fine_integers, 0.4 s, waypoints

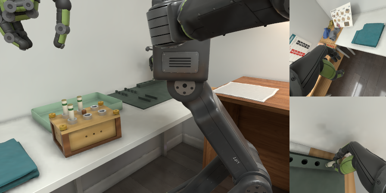R 281 -829 877, 0 0 -100, 62 -78 0, 9, tips 16 32 124, 23 52 125, 6 59 125, -10 40 58, -21 40 52. L 203 477 1179, 1 1 -100, -94 -34 -1, 34, tips 15 -22 125, 24 -71 125, 6 -71 125, -10 -40 66, -21 -39 59. Base. Camera -26 768 1192, 22 -92 -31, -97 -22 -3
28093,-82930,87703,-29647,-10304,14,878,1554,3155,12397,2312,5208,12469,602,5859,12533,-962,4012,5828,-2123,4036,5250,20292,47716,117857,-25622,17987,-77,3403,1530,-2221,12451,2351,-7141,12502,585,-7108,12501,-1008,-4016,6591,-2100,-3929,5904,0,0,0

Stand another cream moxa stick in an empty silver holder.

30349,-77015,91553,-28416,-13364,-50,0,1499,4285,12112,2251,4974,12384,603,5171,12243,-965,4088,5754,-2123,4136,5150,20225,47765,117847,-25626,17991,-90,3461,1586,-2271,12480,2352,-7159,12500,572,-7135,12460,-1017,-4036,6558,-2132,-3929,5867,-2,22,4
